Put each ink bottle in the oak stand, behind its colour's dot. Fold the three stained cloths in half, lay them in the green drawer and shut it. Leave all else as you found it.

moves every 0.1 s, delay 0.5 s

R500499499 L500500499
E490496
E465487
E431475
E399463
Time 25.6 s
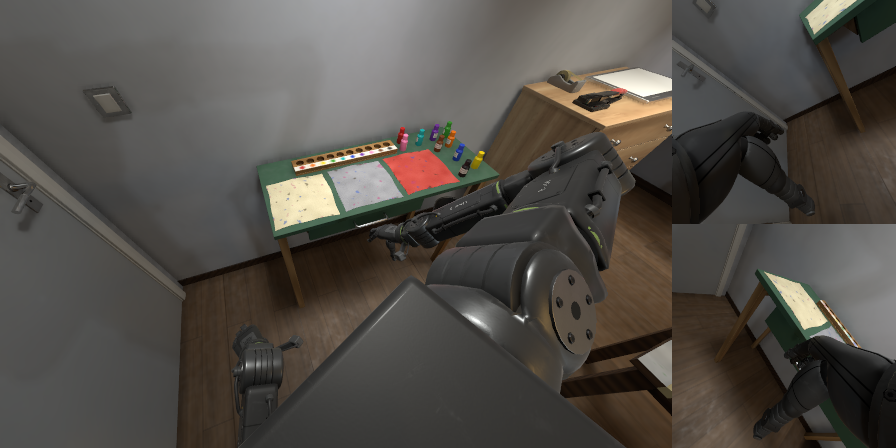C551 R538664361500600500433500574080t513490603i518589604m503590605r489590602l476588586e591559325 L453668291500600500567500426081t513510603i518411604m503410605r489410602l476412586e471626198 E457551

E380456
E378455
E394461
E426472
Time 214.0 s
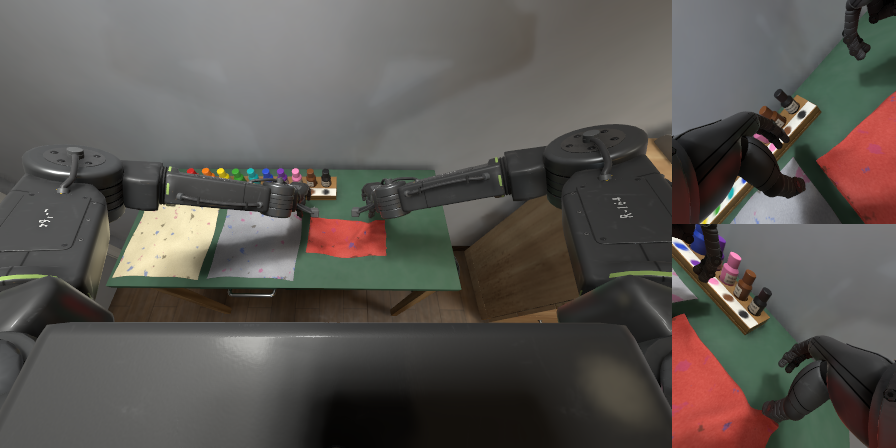C562 R524652348500600500487500599048t513509605i520569606m506570605r492534555l482533550e586565307 L477652349500600500482500402049t512491604i520430605m505430605r492466555l482467550e409569305 E500562

B481557501
B484552501
B487544501
B489534500
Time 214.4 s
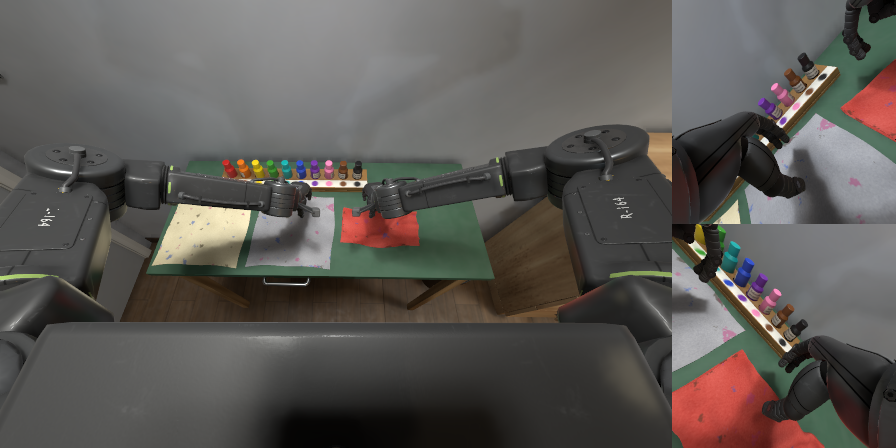C562 R525652349500600500487500599048t513509605i520569606m506570605r492534555l482533550e588565307 L477652349500600500482500402049t512491604i520430605m505430605r492466555l482467550e411569306 E500562

B492522500
B496511500
hold
hold
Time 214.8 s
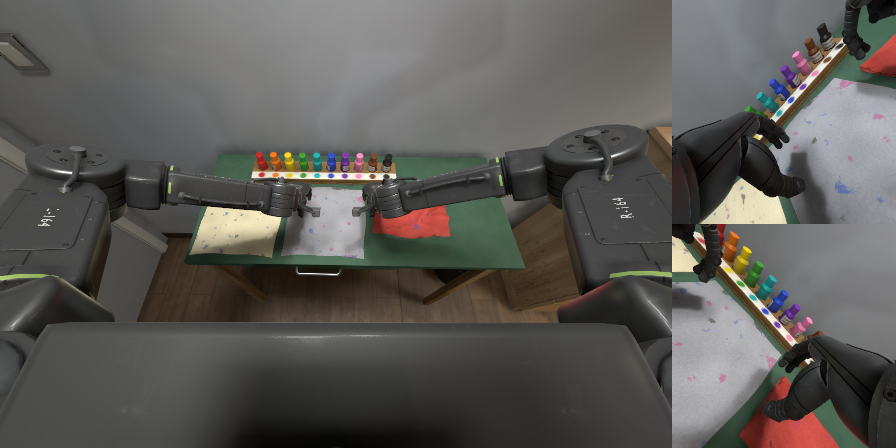C562 R526652349500600500487500599048t513509605i520569606m506570605r492534555l482533550e589565308 L478652349500600500482500402049t512491604i520430605m505430605r492466555l482467550e412569306 E500562

hold
hold
hold
hold
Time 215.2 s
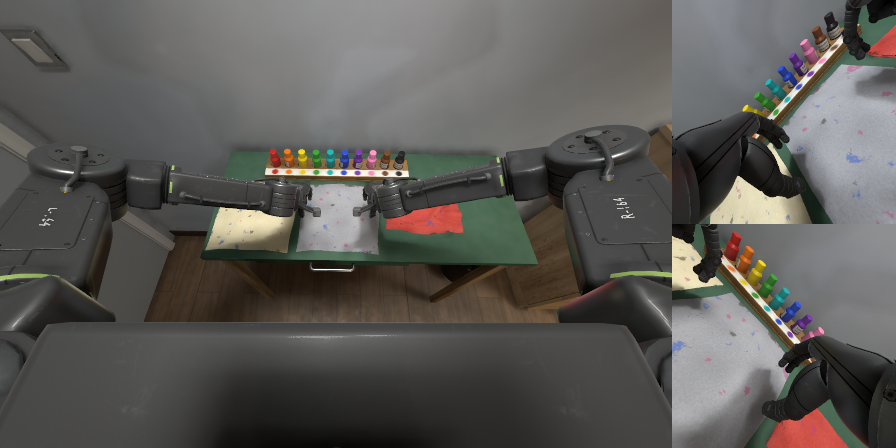C562 R526652349500600500487500599048t513509605i520569606m506570605r492534555l482533550e589565307 L478652349500600500482500402049t512491604i520430605m505430605r492466555l482467550e412570306 E500562

hold
hold
R502507498t500502500m500499500 L501507499t501497500m500501500
R503515496t500506500i500498500m500497500r500500499l500500499 L501515498i500502500m500503500
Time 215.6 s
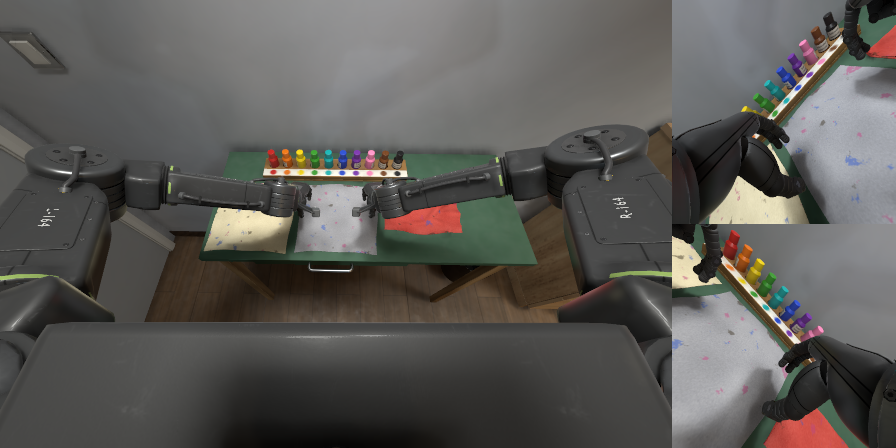C562 R525652349500600500487500599048t513509605i520569606m506570605r492534555l482533550e588565307 L477652349500600500482500402049t512491604i520430605m505430605r492466555l482467550e411569306 E500562

R504524494500501500500t500502500m500498500r500499500l500499500 L502524498t501495500m500502500
R505528493t500503500m500498500r500499500l500499500 L502529498t500491499i500504499m500504499r500500498l501500498
R506528494500502500500t500509499i500495499m500495499r500500499l500500499 L503528498t499500500i500501500m500500501r500501500l501500500
R505525495t500501500i500499500m500499500r500501500l500501500e494516497 L502525498t500495500i500504500m500504500r500500499e512515500
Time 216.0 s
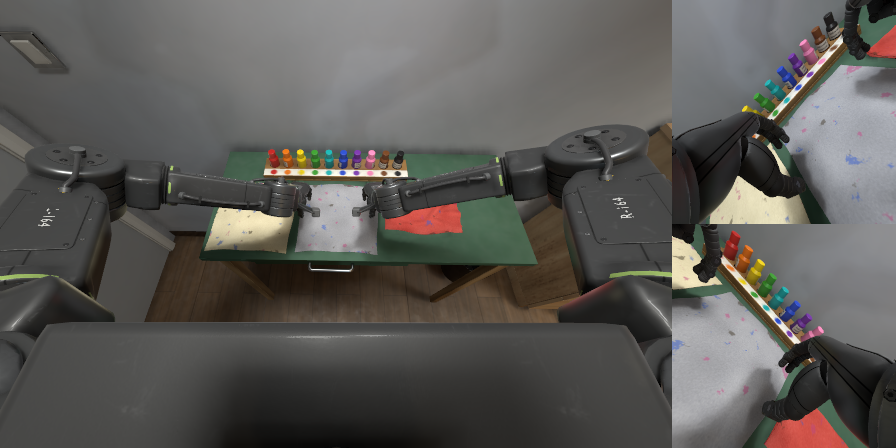C562 R525653349500600500487500599048t513509605i520569606m506569605r492534555l482533550e587565307 L477653349500600500482500402048t512491604i520430605m505430605r492466555l482467550e411570306 E500562

R503518496i500499500m500499500e494511499 L502518498t500503500i500501500m500501500r500500501l500500501
R501512497m500501500r500500501l500500501 L501512498t500502500
R501508499 L500508499m500499500
R500507499 L500507499
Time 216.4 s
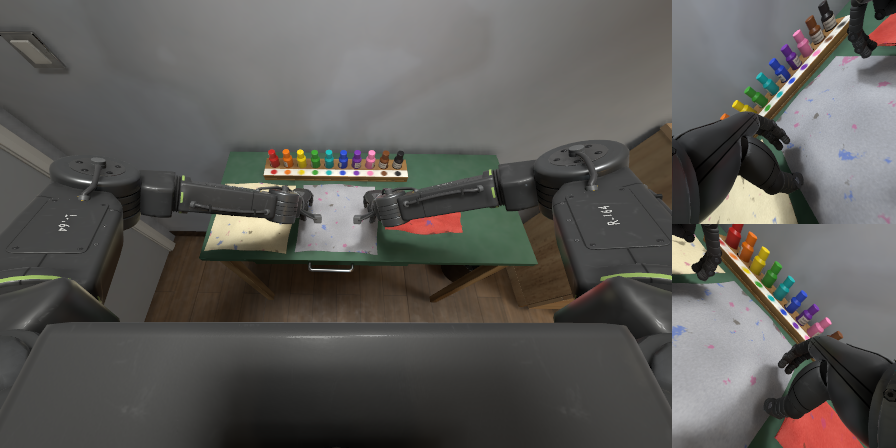C562 R527662347500600500488500599039t513515604i520566605m506566605r492533555l482532549e587572305 L478662349500600500482500402038t513484604i520433605m505434605r492466554l482467549e414576305 E500562

R500507499 L500507499
R500506499 L500506499
L500504499
hold
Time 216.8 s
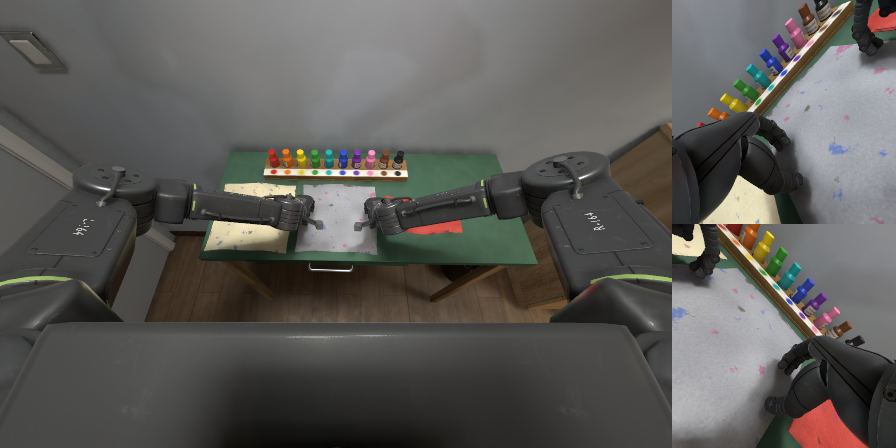C562 R528667346500600500489500599039t513514605i520566605m506565605r492534556l482533550e585575305 L479667349500600500482500402039t512486604i520435605m505435605r492466555l482467550e416579305 E500562

R500501499
hold
Rm500500501
Rt500502500i500498500m500498501 Lt500498500i500502500m500502500
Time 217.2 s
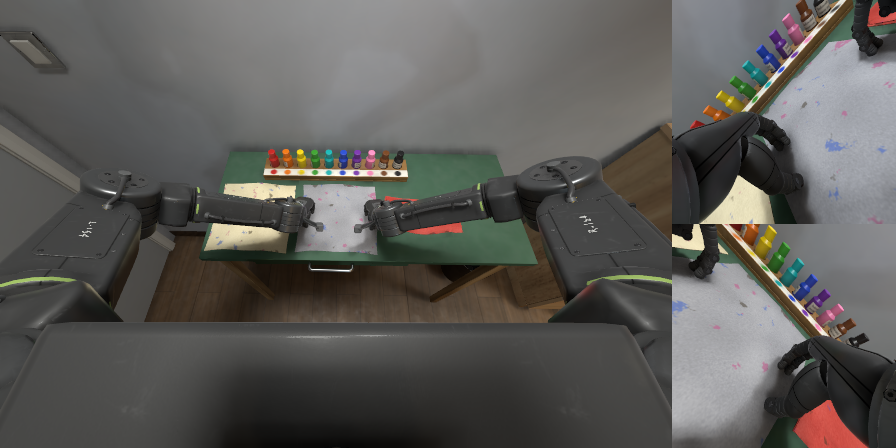C562 R528670346500600500489500599039t513513605i520565605m506565605r492534556l482533550e585576304 L479670349500600500482500402040t512487604i520435605m505435605r492466555l482467550e417581304 E500562

Rt500507499i500497500m500498500r500500499 Lt501493500i500503500
Rt501514498i500494499m500495499r500500498l501500498 L500501499t501486498i499506499m500506499r500500498l500500498
Rt501519496i499491499m499491498r500500497 Lt502480496i499508499m500509498
Rt501515496i499490498 Lt502482496i499508499m500509498r500500497l501500498
R500501498t501510498i499490499m500494499r500500498l501500498 Lt501487497i500507499m500507499l501500498
Rt499487503i501502500m501504501r500500502l500500502 Lt499512503i501497501m500496502r500500502l500500502
